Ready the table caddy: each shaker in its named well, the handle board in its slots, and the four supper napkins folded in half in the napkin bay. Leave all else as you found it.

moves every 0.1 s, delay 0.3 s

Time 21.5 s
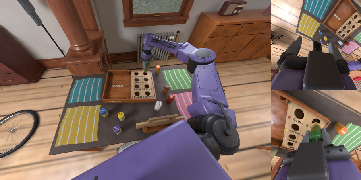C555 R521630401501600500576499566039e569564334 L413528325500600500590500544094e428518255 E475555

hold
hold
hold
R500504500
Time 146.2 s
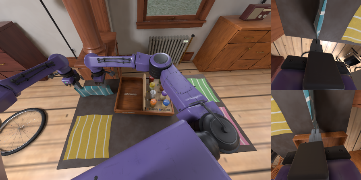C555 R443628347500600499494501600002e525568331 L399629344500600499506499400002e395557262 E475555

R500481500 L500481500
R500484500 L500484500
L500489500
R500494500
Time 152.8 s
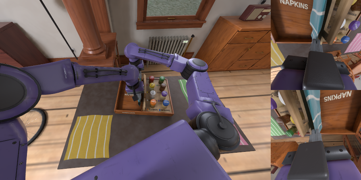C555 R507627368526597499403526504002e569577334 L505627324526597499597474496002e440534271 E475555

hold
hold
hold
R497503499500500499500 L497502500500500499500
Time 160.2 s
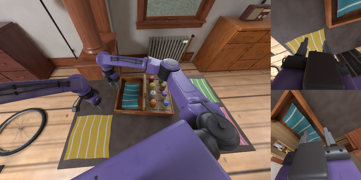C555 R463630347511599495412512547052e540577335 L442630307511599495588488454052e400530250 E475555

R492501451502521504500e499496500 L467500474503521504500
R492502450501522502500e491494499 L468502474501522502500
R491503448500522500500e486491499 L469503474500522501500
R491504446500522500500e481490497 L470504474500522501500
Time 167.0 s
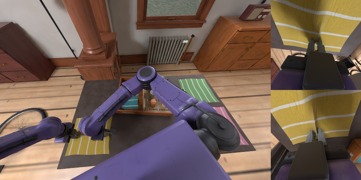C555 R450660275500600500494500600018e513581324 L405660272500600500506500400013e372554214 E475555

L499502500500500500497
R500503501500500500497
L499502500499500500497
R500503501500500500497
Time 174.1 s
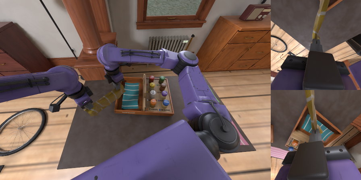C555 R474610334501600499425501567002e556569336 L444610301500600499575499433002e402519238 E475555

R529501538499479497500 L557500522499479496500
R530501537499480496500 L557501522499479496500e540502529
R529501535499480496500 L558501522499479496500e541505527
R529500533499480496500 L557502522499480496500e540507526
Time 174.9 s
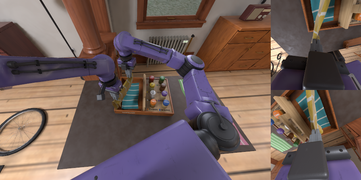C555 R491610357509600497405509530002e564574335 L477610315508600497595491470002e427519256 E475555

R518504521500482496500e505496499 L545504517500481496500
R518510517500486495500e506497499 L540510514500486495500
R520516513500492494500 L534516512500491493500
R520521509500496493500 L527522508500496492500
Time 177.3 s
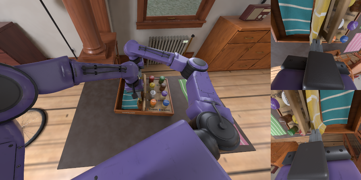C555 R507623368526597499404526504002e569576334 L505624324526597499597474497002e442531269 E475555

hold
hold
hold
hold
hold
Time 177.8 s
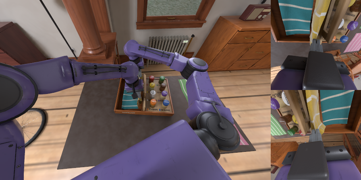C555 R507623368526597499404526504002e569576334 L505624324526597499597474497002e442531269 E475555

R496503500 L497502499500501499500
R493507501500500499500 L493505498
R488511501500500498500 L489509498500501498500
R485513501500500497500 L486512499500500497500
R484514501501500497500e480510503 L485514499
R484515501501500497500 L485515499500500497500
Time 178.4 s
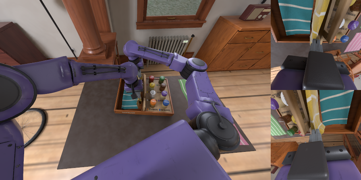C555 R506624368526596499404526504002e568576335 L504624324526596499596474496002e441531269 E475555

R484515501501499497500 L485515500500499497500
R485515501500499497500 L485515500500500497500
R485515501 L484516500499500497500
R484516501500500497500 L484516500499500497500
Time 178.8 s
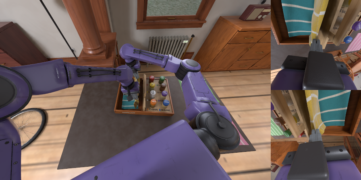C555 R501629368530595499405530504002e561579335 L499629324529596499595471496002e436533270 E475555

R484516501 L484516500499500497500
R484516501501500497500 L484516500
R485516501 L484516500500500498500
R485516500500500497500 L485516500500500497500
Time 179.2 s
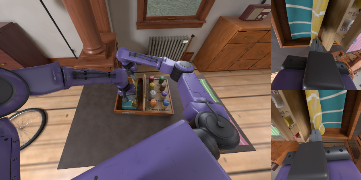C555 R497633369532595498405532504002e557581336 L495633324532595499595468496002e432535271 E475555

R485516501 L485516500
R485515501500500497500 L485516500500500497500
R484515501 L484516500
R484516501501499497500 L484516500500500497500
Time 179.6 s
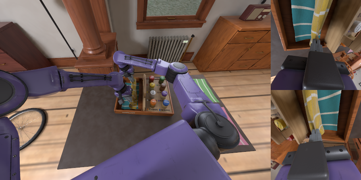C555 R492638369535594499406535504002e550583335 L490638324535594499594465496002e428538272 E475555

R485516501e477510496 L484516500
R485516501500500497500e475511494 L485516500499500497500
R485516501e476510494 L485516500499500497500
R484515501500500498500e476511492 L485515500
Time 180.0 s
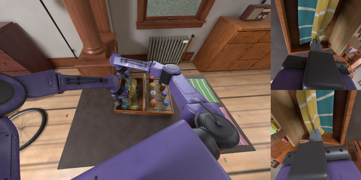C555 R487643369537593498407537504002e543585335 L485643325537593499593463496002e424541272 E475555

R485515501501500498500e475508493 L485515500500500498500
R486514501501500498500e476508492 L486514500500500498500
R488512501501500498500 L487513500500500498500
R491510501 L490510500
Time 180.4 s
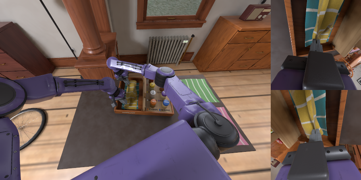C555 R483648369540592498408540504002e536588333 L481648325540592498592460496002e419545273 E475555

R494507500500499499500 L493507500
hold
hold
hold
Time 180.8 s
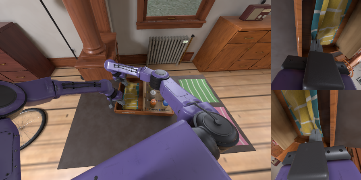C555 R479651369542591498409542504002e530590330 L477652325542591499591458496002e416549273 E475555

hold
R499500501500500500515 L500499500500500499515
hold
hold
hold
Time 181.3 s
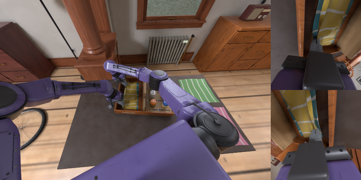C555 R479652369542591498409542503002e528591329 L477652325542591499591458496002e415549273 E475555

hold
hold
R500498499 L499499500
R498496500500501500500 L498496500499501501500
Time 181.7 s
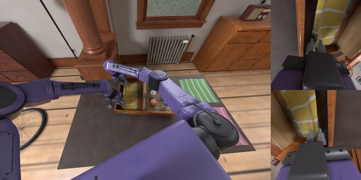C555 R478652369542591498409542503017e528591329 L477652325542591499590458496017e415550273 E475555

R496492500 L496492500
R493488500501501501500 L494487500
R491483500 L491483501500501502500
R489479500501500502500 L488479501
R486475501500500503500 L486475501500500503500e494484490
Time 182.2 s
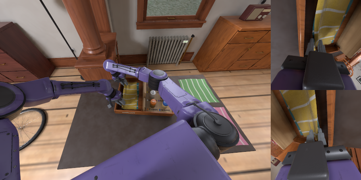C555 R478651369542591498409542504017e527590329 L476651325542591498591458496017e415549273 E475555

R485472501500500504500 L484472501500500504500e493482488
R483471501500500504500 L484471501500500504500
R484471501500500504500 L484471501500500504500
R485473500500500503500 L485473501500500503500
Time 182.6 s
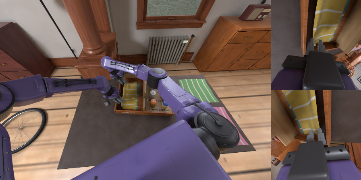C555 R475645370540592499408540505017e526587329 L472645325540592498592460496017e413545270 E475555

R486475501500500503500 L486475501500500503500
R489480500 L489481500
L493487500500500502500
hold
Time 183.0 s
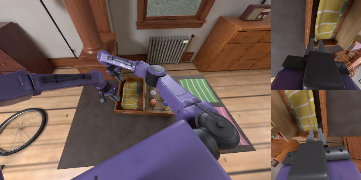C555 R470636370536593498407536504017e523582329 L468636325536593498593464496017e412540267 E475555

R499498500
hold
hold
hold
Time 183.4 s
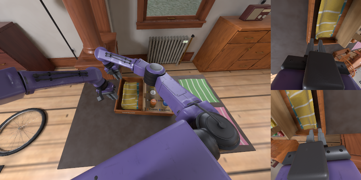C555 R468632370535594498406535504017e521579328 L466632325535594498594465496017e411537264 E475555

R503495501500503502535e507502503 L498496500501503502535
R506491502500505504500 L497493501501505503500
R510486503501509506500 L496488502501509505500
R513483503501511507500 L496484503501511506500
R515481502501513507500 L494481504501513507500
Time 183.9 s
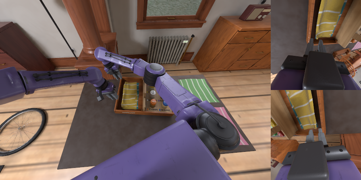C555 R467632370535594498406535505034e521579328 L466632325534594498594466495034e412536264 E475555

R516479501501514508500 L493478506502514508500
R517477500502516508500 L492477507502516509500
R518475500502517509500 L492475508502517509500
R519474499503518509500 L493474509503518509500
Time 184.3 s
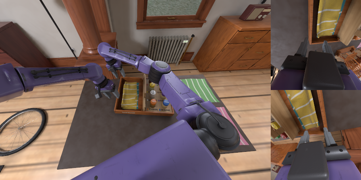C555 R471627371528596496405528515052e528578332 L464627326529596496595471486052e413534264 E475555

R519474499503518509500e539490507 L493474509503518509500
R518475498503518509500e538492504 L493475509504517509500
R517476498503517508500e535494502 L493476509504516508500
R516478498503516507500 L493477510504515508500
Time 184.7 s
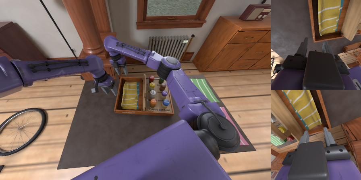C555 R476620371519598495407519531052e539574335 L462620328519598494593480469052e416532264 E475555

R514479498503514506500 L494479510504515507500
R513481497503513506500 L495481509504513506500
R512483497503512505500 L496482508504512506500
R510484497503511505500 L496484507503511505500
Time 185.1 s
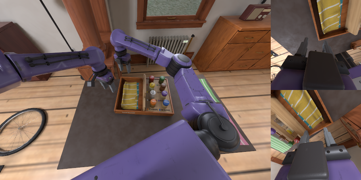C555 R481613371509600496413510548052e550572336 L459613331509599495587489453052e419529263 E475555

R509486497503510504500 L497486507503510504500
R506490498 L498490505502507503500
hold
hold
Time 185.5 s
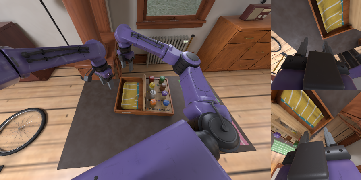C555 R485607370502600498419503559052e558569336 L458607334503600498581497441052e421528263 E475555

hold
hold
B496500500
B484500500
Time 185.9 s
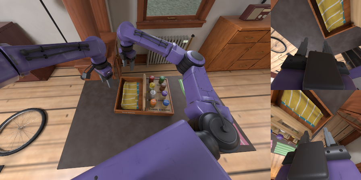C555 R486605370500600500423500564052e561568336 L458605335500600500577500436052e422527262 E475555

B467500500
B452500500
B445500500
B445500500
B452500500
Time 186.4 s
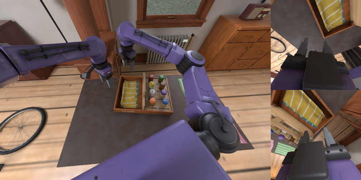C556 R487606369500600499423501564052e562568333 L458606334500600499577499436052e423527260 E475555

R499503504500500500500 B466500501
B484500500
B497500497
R498502503 B502500490
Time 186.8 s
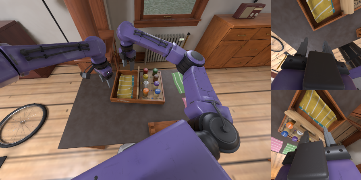C555 R486604370500600500423500564052e560568337 L457604335500600501577501436052e421527264 E475555

B501500481
B500500472
R503498498 B500500464
L502499499 B500500457
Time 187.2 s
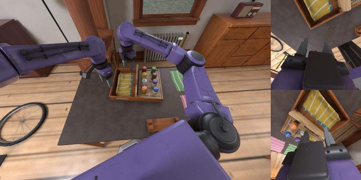C555 R487605369500600500423500564052e563568335 L458605335500600500577500436052e423527262 E475555

B500500449
L500501502 B500500443
R501500500 B500500437
B500500431
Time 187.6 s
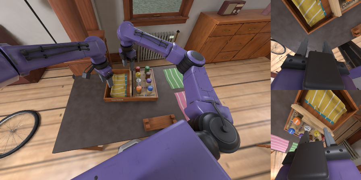C555 R486605370500600500423500564052e561568336 L458605335500600500577500436052e422527263 E475555

R502499499 L502499499 B500500425
B500500421
L501500500 B500500417
R501500500500501500500 B500500414
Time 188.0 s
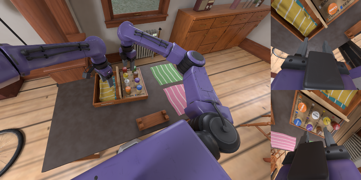C555 R487605370500600500423500564052e565568334 L458605335500600500577500436052e423527265 E475555

B500500411
B500500409
B500500408
B500500407
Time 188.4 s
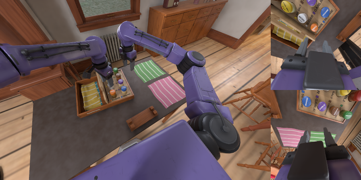C555 R487605370500600500423500564052e565568334 L458605335500600500577500436052e424527265 E475555

B500500408
B500500409
B500500411
B500500413
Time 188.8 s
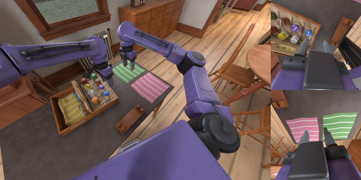C555 R487605370500600500424500564052e562568335 L458605335500600500577500436052e422527262 E475555

B500500416
B500500421
B500500426
B500500431
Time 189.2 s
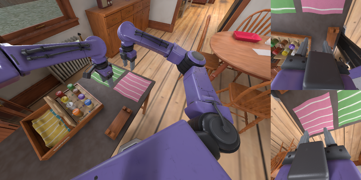C555 R487605370500600500424500564052e562568335 L458605335500600500577500436052e422527263 E475555

R499499499 B500500437
B500500443
B500500450
R498500500 L499500499 B500500457
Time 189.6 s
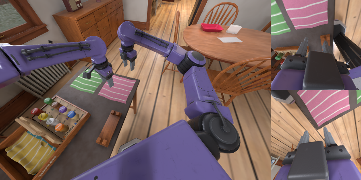C555 R487605370500600500424500564052e564568334 L458605335500600500577500436052e423527264 E475555

B500500465
R498500500500499500500 L498500499 B500500473
B500500481
B500500489
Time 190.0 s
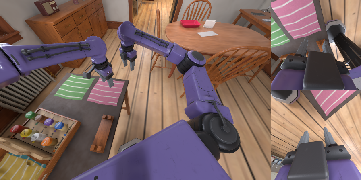C555 R487605370500600500424500564052e561568336 L458605335500600500577500436052e422527263 E475555

R498500499 B501500498
B506500511
L499500500 B515500526
L497501501 B524501541
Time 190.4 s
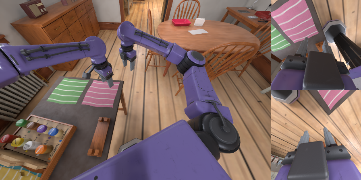C555 R487605370500600500423500564052e561568336 L458605335500600500577500436052e422527262 E475555

R496502502 B531501554
R496502502 L495502502 B537502565
R497500500 B542502573
R498499499 B546503580
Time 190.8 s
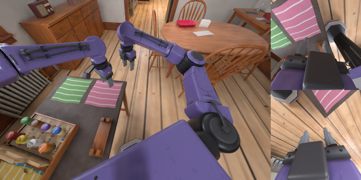C555 R486605370499600500423499564052e557568339 L457605335499600500577501436052e420527263 E475555

B547503582
R498500500 B547503583
B545503579
B543503574
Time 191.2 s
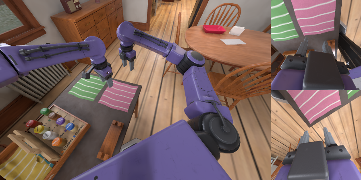C555 R486605369500600500423500564052e556568339 L457605335500600500577500436052e419527262 E475555

B538502565
B531502553
R502499499 B523501541
B515501527
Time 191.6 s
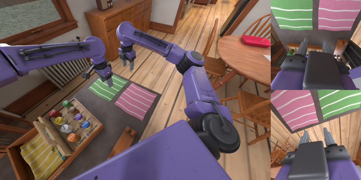C555 R486605369500600500423500564052e561568335 L457605335500600500577500436052e422527262 E475555

R503498498 L503498498 B507501511
R504499498
hold
hold
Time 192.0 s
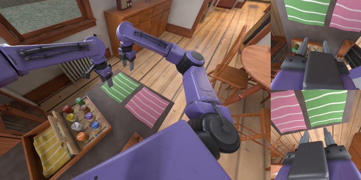C555 R486605369500600500423500564052e561568335 L457605335500600500577500436052e422527262 E475555

hold
hold
hold
R500499500
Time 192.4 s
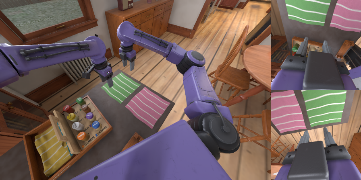C555 R486605370500600500423500564052e561568336 L457605335500600500577500436052e421527263 E475555

hold
hold
hold
R498506504 L498506504 B500500500
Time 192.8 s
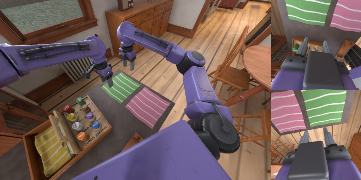C555 R486605369500600500423500564052e561568336 L457605335500600500577500436052e422527262 E475555

R497512509 L497512509
R495521516 L495521515
R493529522 L493529521
R492537527 L492536527
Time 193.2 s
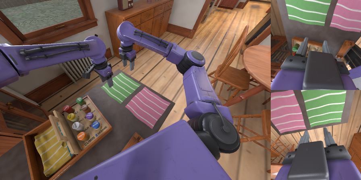C555 R486605370500600500423500564052e561568336 L457605335500600500577500436052e422528263 E475555

R490542530e477524501 L490542531
R490547532 L490547532
R490551531 L490551531
R491555527 L491555527
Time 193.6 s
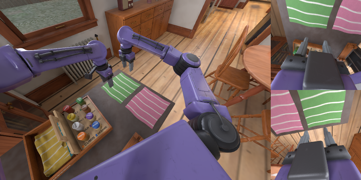C555 R484612375500600500423500564052e557571336 L455612340500600500577500436052e423533267 E475555

R493557522 L493557521
R496557515e483525496 L495557514
R498555509e487525496 L498554508
R499550504501500500500e492524495 L499550504
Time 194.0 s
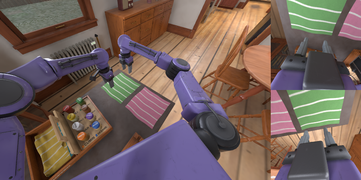C555 R481627384500600499423500564052e549579336 L452627349500600499577500436052e426545275 E475555

R500544501e494520496 L500544502
R500537500e495517496 L500538500
R500531500 L500532500
R500526500 L500525499
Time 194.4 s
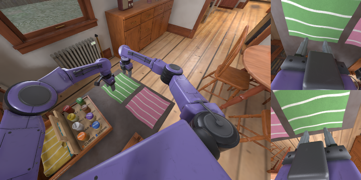C555 R480643388500600499423500564052e545586334 L451643353500600499577500436052e428557279 E475555

R500522500 L500519499
R500518500 L500513499
R500514500 L500509500
R500510500 L500505500
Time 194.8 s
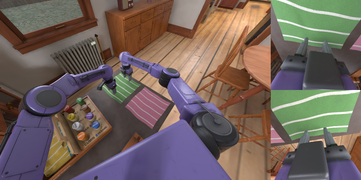C555 R480655388500600500423500564052e543591333 L451655353500600500577500436052e430564281 E475555

R500507500 L500503500
hold
hold
hold
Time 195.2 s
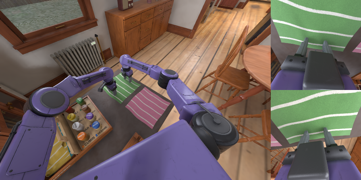C555 R480659388500600500423500564052e542592333 L451658353500600500577500436052e430566281 E475555

R500502499500500500497
hold
hold
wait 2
R500501500500500500497
